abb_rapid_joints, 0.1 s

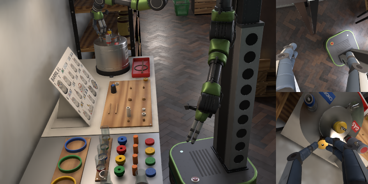R joints 26 22 78 -18 -68 -148, 576 -497 255, -4 6 -100, -55 83 7, 17, tips 0 -18 145, 12 17 146, -12 16 146. L joints 58 -5 64 15 -107 -8, 240 339 12, 21 -27 -94, -52 -84 12, 126, tips 0 75 145, 12 -74 147, -12 -74 147. Torso joints 817. Base. Camera 670 1498 868, -14 -87 -47, -98 19 -6
T_ROB_R: MoveAbsJ [26.5,21.7,77.8,-18.2,-68.3,-148.1], vmax, fine, tool0;
T_ROB_R: g_MoveTo 16.8;
T_ROB_R: Set_thumb [0.0,-17.5,145.4];
T_ROB_R: Set_index [11.5,16.8,146.3];
T_ROB_R: Set_middle [-11.5,16.0,146.1];
T_ROB_L: MoveAbsJ [58.1,-4.8,63.8,14.9,-107.0,-8.0], vmax, fine, tool0;
T_ROB_L: g_MoveTo 126.1;
T_ROB_L: Set_thumb [0.0,75.2,145.4];
T_ROB_L: Set_index [11.5,-74.1,146.5];
T_ROB_L: Set_middle [-11.5,-74.1,146.5];
Set_torso [816.7];
Set_base [0.0,0.0,0.0];

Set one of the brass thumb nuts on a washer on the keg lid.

T_ROB_R: MoveAbsJ [25.3,23.3,75.4,-26.2,-73.9,-131.7], vmax, fine, tool0;
T_ROB_R: g_MoveTo 2.1;
T_ROB_R: Set_thumb [0.0,-4.2,140.4];
T_ROB_R: Set_index [11.5,6.3,142.4];
T_ROB_R: Set_middle [-11.5,4.7,141.6];
Set_base [0.1,-0.1,0.0];
